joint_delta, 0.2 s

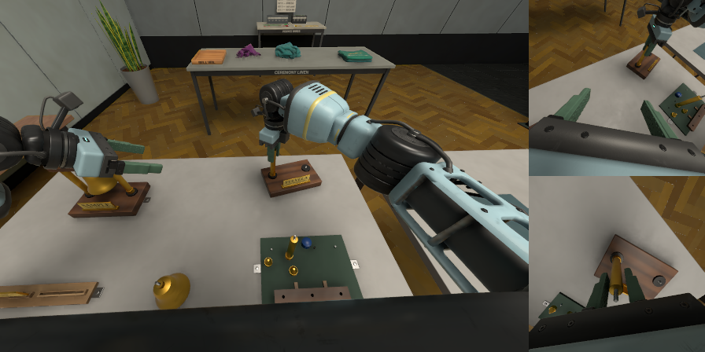R joints 105 2 -80 44 -101 92 -15, 631 -57 956, 0 0 -100, 83 -56 0, 28. L joints 55 60 -15 124 -97 72 -2, 489 262 1086, 53 -55 -65, -72 -70 1, 90. Torso joints 453. Base. Camera 165 -4 1367, 67 -3 -74, -4 -100 0

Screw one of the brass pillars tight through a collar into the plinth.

R504502489500512495225500 B500500500
